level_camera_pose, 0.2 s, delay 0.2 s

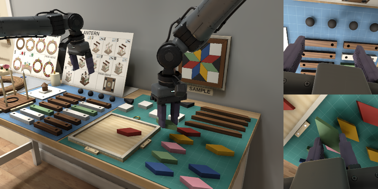R 79 344 677, 0 100 0, 92 0 39, 32. L -264 279 1077, 10 99 13, 79 0 -62, 94. Base. Camera 1219, 0 35 94, 100 1 0
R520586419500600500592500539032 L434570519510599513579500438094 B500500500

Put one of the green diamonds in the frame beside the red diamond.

R494589419500600500596500527022
